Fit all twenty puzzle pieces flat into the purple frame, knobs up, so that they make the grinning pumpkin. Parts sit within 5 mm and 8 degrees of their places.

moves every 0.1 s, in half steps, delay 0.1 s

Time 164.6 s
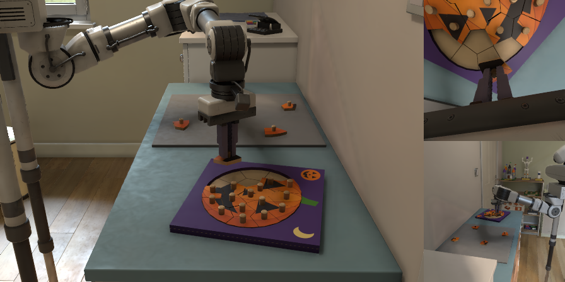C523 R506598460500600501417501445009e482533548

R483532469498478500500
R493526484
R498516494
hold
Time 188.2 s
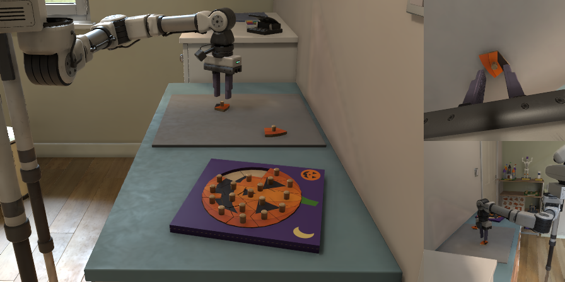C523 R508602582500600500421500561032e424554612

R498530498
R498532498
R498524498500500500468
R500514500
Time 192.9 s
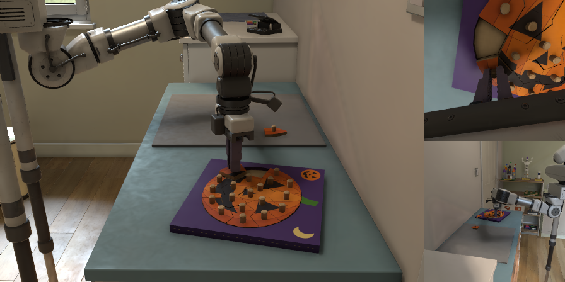C523 R511606462500600499529499404010e483537548

R500510502
R498508500
R498504500
hold
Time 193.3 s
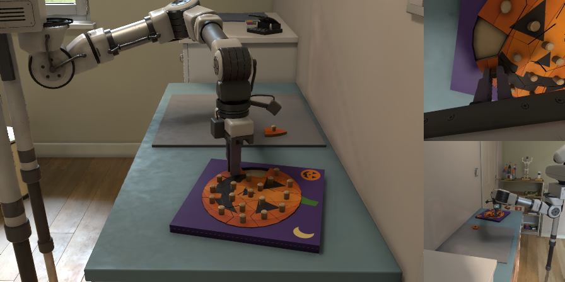C523 R511608462500600499529499404010e483538548

hold
R500500500500500498512
hold
hold
hold
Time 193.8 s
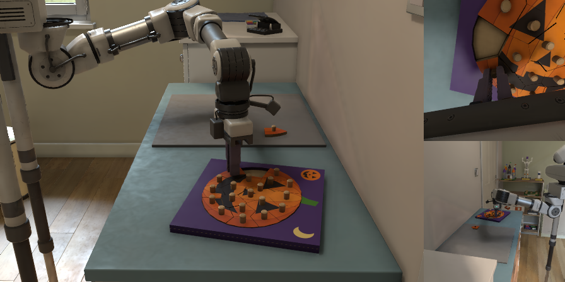C523 R511608462501600499529499404010e483537548

hold
hold
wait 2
R502484502
R504466508500502500500
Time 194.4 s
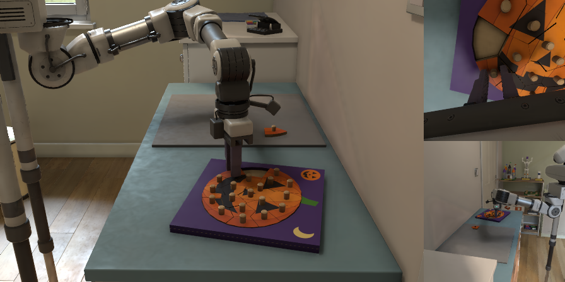C523 R511608462501600499529499404022e483537548

R513456527502514500500
R522456547500530502510
R533464569500548502500
R539474584500560500500
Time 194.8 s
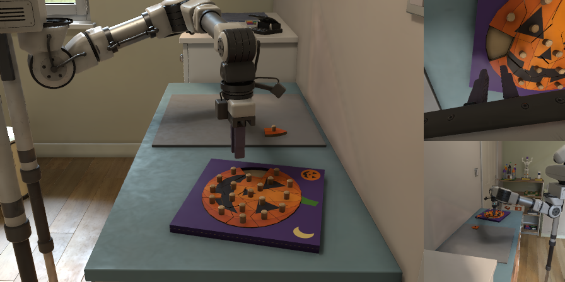C523 R514599469501600499514499401022e481534552

R542484592502566500500
R542492592502570500500
R544498592500570500500
R544500594500570502500
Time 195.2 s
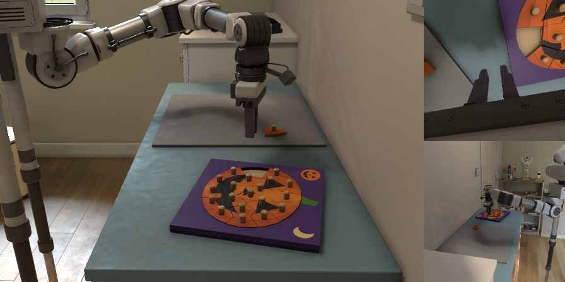C523 R523596489501600499465500406024e476537565

R544500594502570502500
R544502592502570500500
R544506592500568500500
R542512592500566500500
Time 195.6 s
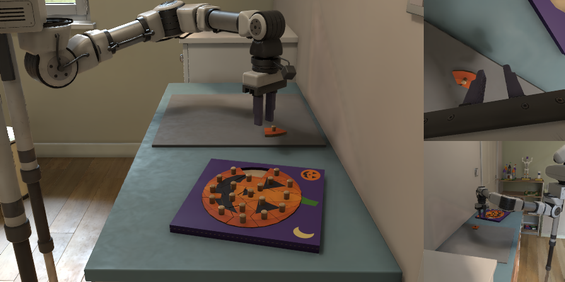C523 R533596509500600499424499435032e472541575

R537518581502548500500
R531522565502528500500
R520522541500512500500
R511520522
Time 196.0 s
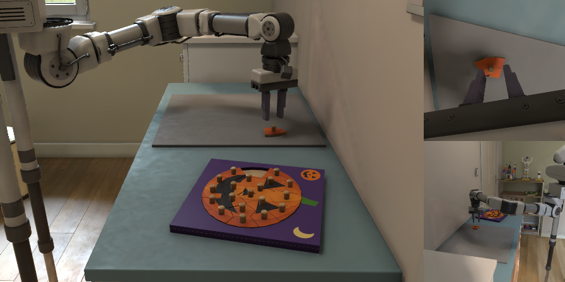C523 R540600525499600500408499460032e469546580

R504512508
hold
hold
hold
R498514500
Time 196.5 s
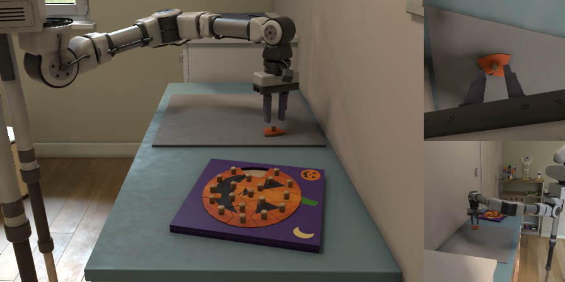C523 R541602526499600499408499461032e469547581

R498528500500500498500
R500532500
R500524498
R500512498
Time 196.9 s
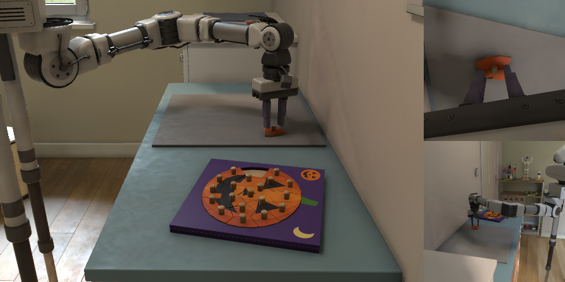C523 R541607526500600499408500461032e469549582

R500504500
hold
R500500500500500500468
hold
R500502500
hold
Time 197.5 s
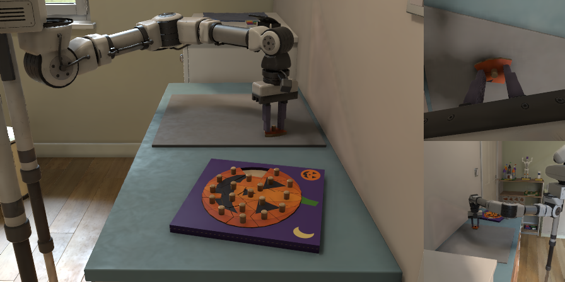C523 R541608526500600499408500461032e469550582

hold
hold
hold
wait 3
R500488500
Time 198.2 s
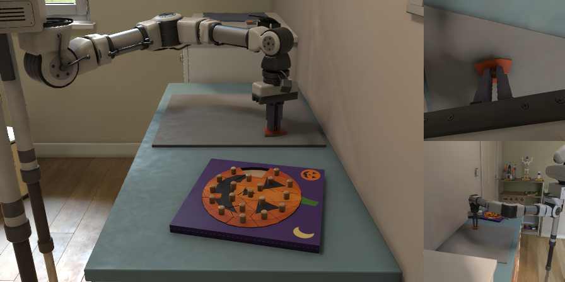C523 R541609526500600499408500461009e469550582

R500476498500498500500
R498466490500484500500
R493462478500468500500
R488462462500446500500
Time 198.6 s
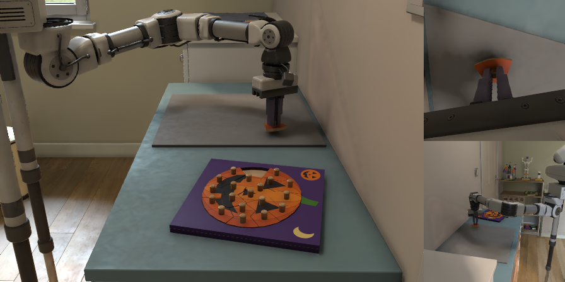C523 R540603525500600499411500453009e469548581

R486466451500430500500
R484472443500424500500
R482480441500422500500
R481486439500422500500e515486473
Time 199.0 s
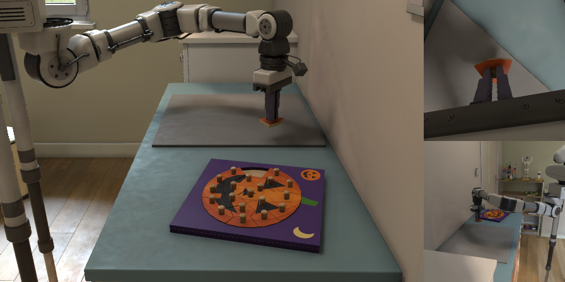C523 R537596514500600500445500417009e471542577

R481492437500422500500e517486469
R481496437500422500500
R481498437500422500500
R481498437500422498500
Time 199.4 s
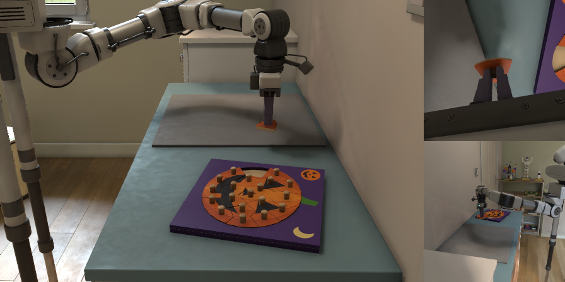C523 R533595501500600500499500400009e474538570

R481500437500420500500
R481502437498420500500
R481504437498422500500
R481506437500422500500
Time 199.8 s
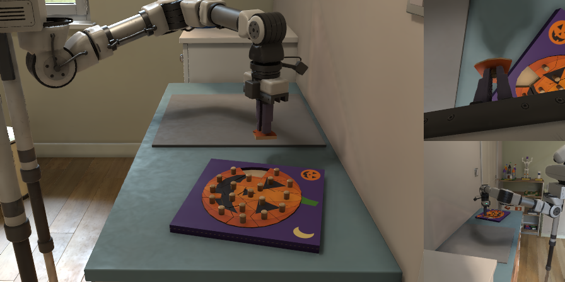C523 R529595487500600500554500416009e477534562

R481508437500422500500
R481514439500420500500
R484520441500422500500
R486524451500432500500
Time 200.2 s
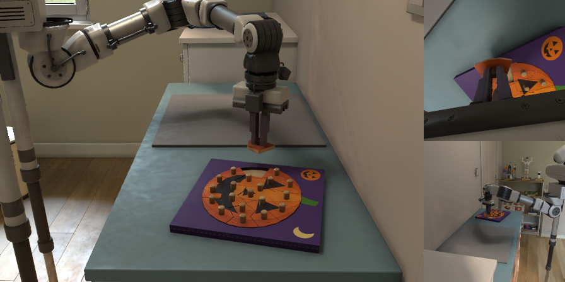C523 R525598474499600501591501459009e480531553

R488526460498442500500
R493526474498458500500
R495524484500474500500
R498516492500488500500
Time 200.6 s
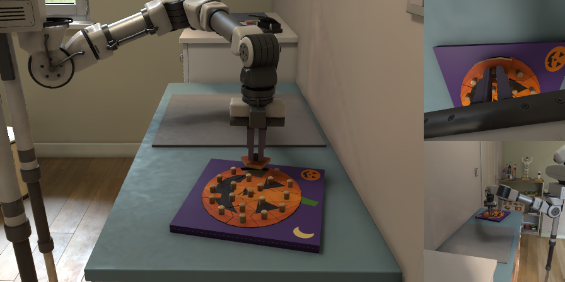C523 R523603466499600500600501495009e481531546

R500510498
hold
R500502500
hold
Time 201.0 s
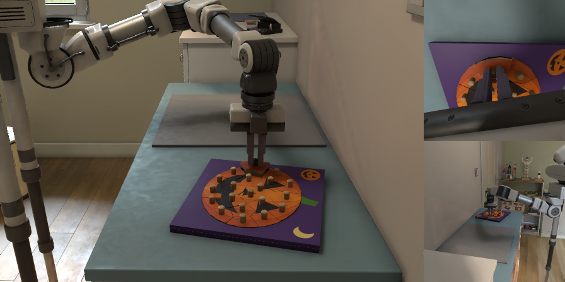C523 R523605466499600500600501498009e482532545

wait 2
R500502500500498498500
R500506498
R500510498
R500510500
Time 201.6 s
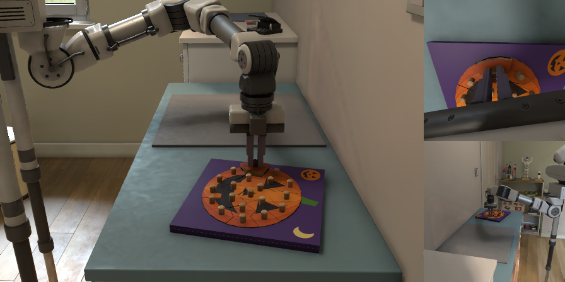C523 R523606465500600500600500499009e482532545

R500510500
R500508500
R500506500
hold
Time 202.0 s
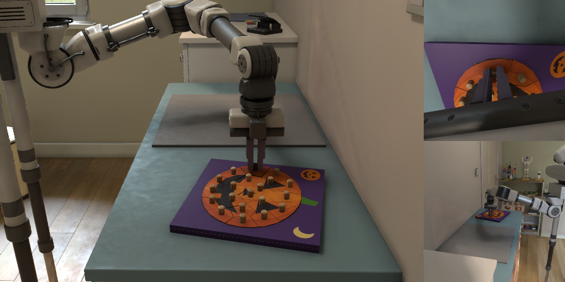C523 R523608465500600500600500499009e482533545

hold
hold
R500500500500500500512
hold
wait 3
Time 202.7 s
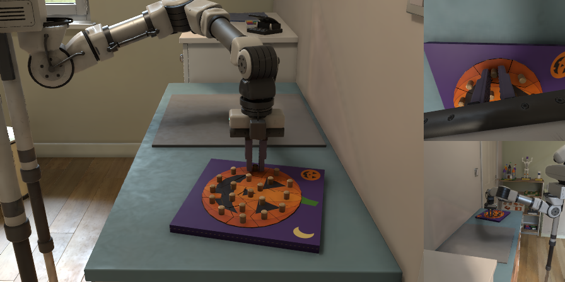C523 R523608466500600500600500499021e482533545

hold
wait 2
R500482500
R498462500
R492442502e490478506
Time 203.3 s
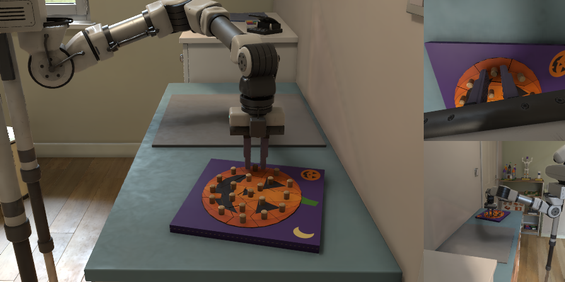C523 R523606466500600500600500499021e482532545

R484428505500500500540e487474513
R466418511500500500540e485482527
R447416518500500502540e483488537
R433426523500500502540e480486543
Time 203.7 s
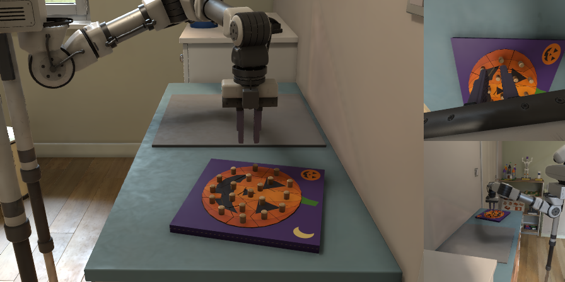C523 R517590467500600500600500499027e479527548

R427438525502500500540e484498545
R437456523502500500540e487502537
R453474518500500502540
R472488509500500502533
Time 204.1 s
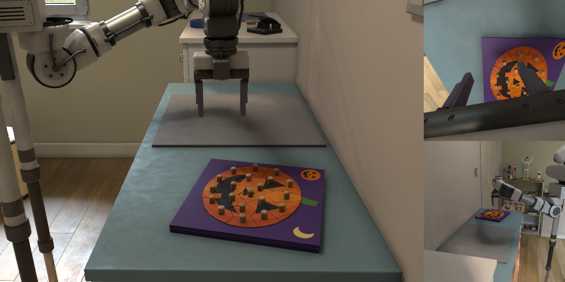C523 R504578472500600500600500499085e476526557

hold
R498500500
hold
hold
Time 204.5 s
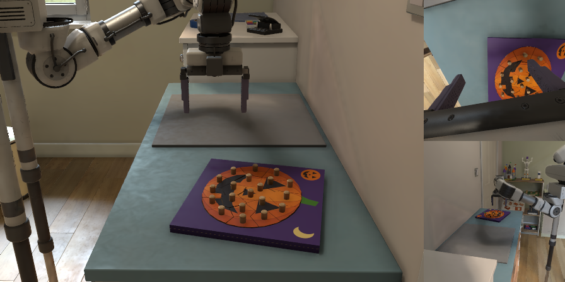C523 R501577473500600500600500499110e475525559

hold
hold
hold
hold
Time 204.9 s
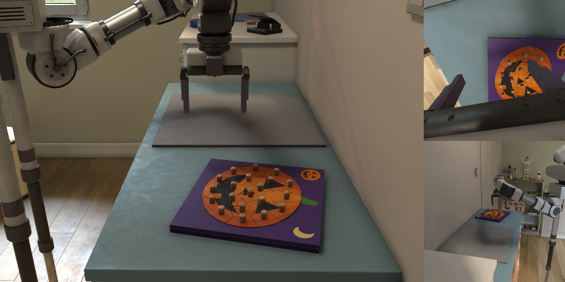C523 R501577473500600500600500499110e475525559

hold
hold
hold
hold
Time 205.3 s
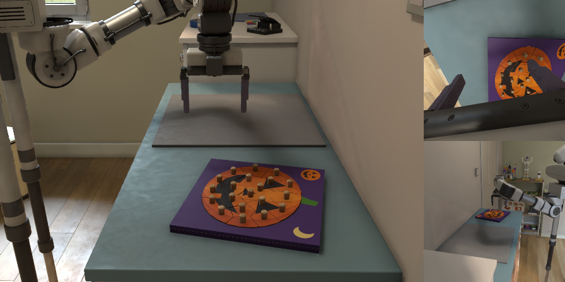C523 R501577473500600500600500499110e475525559

done
